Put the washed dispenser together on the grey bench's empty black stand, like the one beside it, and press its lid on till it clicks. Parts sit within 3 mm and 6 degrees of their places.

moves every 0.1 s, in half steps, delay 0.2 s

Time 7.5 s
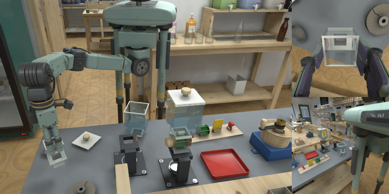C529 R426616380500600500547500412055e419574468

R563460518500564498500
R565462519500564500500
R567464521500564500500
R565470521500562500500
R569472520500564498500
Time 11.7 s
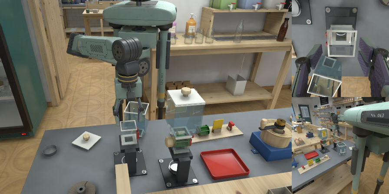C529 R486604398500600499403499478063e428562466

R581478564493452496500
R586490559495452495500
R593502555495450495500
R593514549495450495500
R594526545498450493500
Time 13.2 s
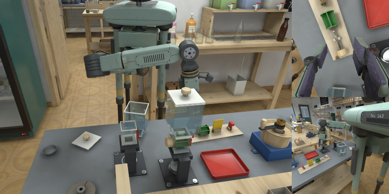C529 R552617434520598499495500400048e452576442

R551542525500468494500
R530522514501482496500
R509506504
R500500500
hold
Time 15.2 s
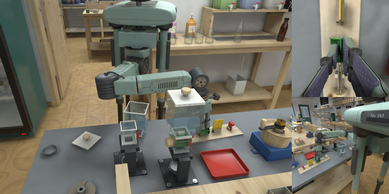C529 R567642440525597507526500403005e461593435

hold
hold
hold
hold
hold
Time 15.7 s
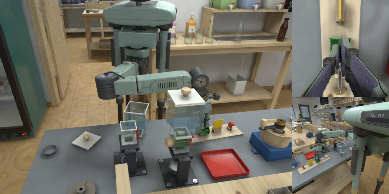C529 R567642440525597507526500403001e461593435

R498468500
R494436499
R471420491498502500500
R444422484
R423424478500502500500
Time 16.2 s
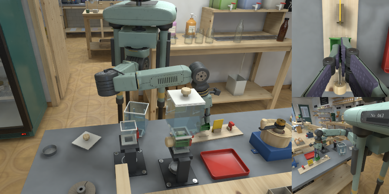C529 R564632439525597506525499403001e460588436

R415430478
R410434479500502500500
R406438480
R402440481500502502500
R402446481500502502500
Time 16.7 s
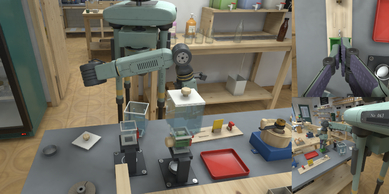C529 R545615435526596505524499403001e446584443

R400450479500502502500e440504542
R395454475500502502500e437490554
R393460473500502502500e438472565
R392464468500502502500e439456577
R394470461500502500500e450472566
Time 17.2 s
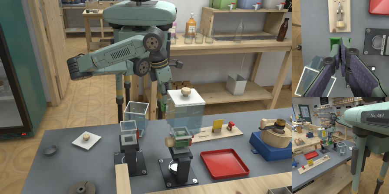C529 R516601428526597503522498402001e425580459

R398478453500504500500e463478555
R400486446e472480546
R406490441498502501500e482488530
R421494445498502501500
R438500451
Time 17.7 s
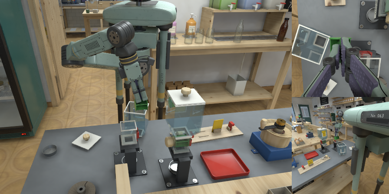C529 R490595416526596503520498402001e416575472

R468502471
hold
hold
hold
hold
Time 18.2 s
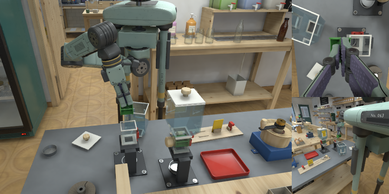C529 R482595410526597502519497402001e416575472

R505500479
R509500457
R512500445502500500500
R509502447502500500500
R508506461
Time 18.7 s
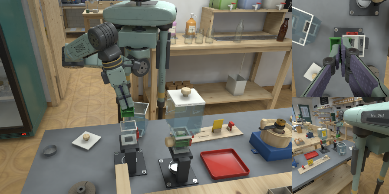C529 R483595403526597503519498402001e420575467

R504512474
R503510488
R501504496500500500500
hold
hold
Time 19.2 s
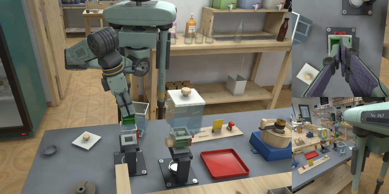C529 R484597397525597504519499402001e423575463

R500512500
R500528500
R498542500
R498546501
R498544501
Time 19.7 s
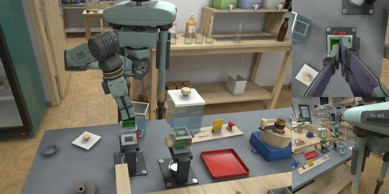C529 R484602397525597504519499402001e422578463

R498542500
R498534500
R502528500
R502518500
hold
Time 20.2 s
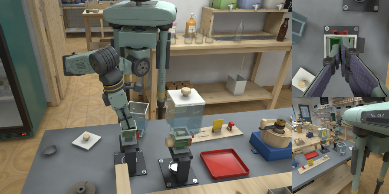C529 R484612397526597504519499402001e419583464

hold
R500498500
hold
hold
R500500500500500500510
R500500500500500500506
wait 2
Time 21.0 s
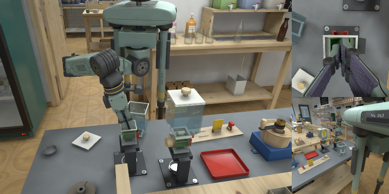C529 R484613397525597504519499402003e419584464

hold
hold
R492466500
R487436503
R499428527499500504500
R523444555499498506540
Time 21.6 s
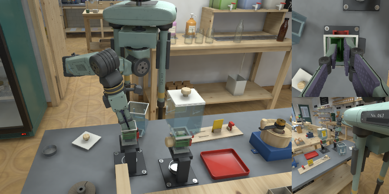C529 R483609397525597504519499402012e420580464

R553478569500498508540
R575512571499498510540
R591536563499496510537
R593544557499496510500
R596550551500498508500
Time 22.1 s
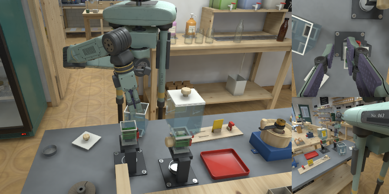C529 R492601409520598503520499402027e420575467

R593552547500498508500
R596556545498496508500
R594556543498496508500
R593556540498498508500
R595558539498498508500
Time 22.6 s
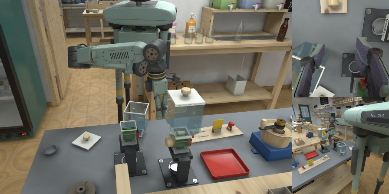C529 R519615423510599502524499403056e432571456

R596558537498498508500e582508445
R590556535498498508500e587526442
R581552531499498506500e583526451
R564542525499498506500
R536524513
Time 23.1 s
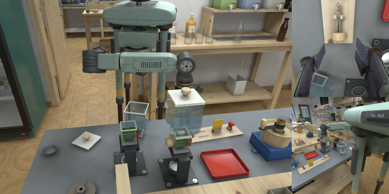C529 R541629432502600500525500403056e450572445

hold
hold
hold
R475504494500500498494
R448512487
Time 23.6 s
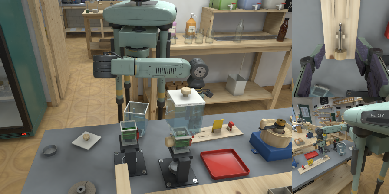C529 R549634436500600500526500403056e459574440

R432522483
R438530484
R459540490
R484546496500502502500
R498548500
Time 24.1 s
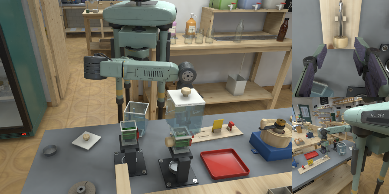C529 R536639432501600500526500403050e446578445

R502544500
R500526500
R500510500
hold
R500500500500500500477
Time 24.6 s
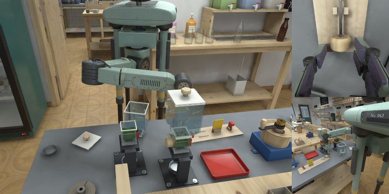C529 R535649432500600500525500403050e446582443

hold
hold
hold
hold
hold
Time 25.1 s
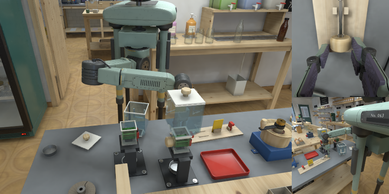C529 R535649432500600500525500403035e446582443

hold
hold
hold
hold
R500468500
R497436497
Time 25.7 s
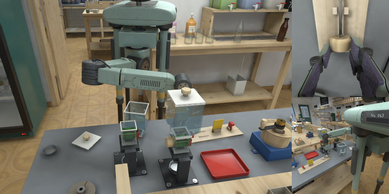C529 R535649432500600500525500403034e446582443

R484414483
R468410471
R454410463502502500500
R443408463
R434414467500502500500
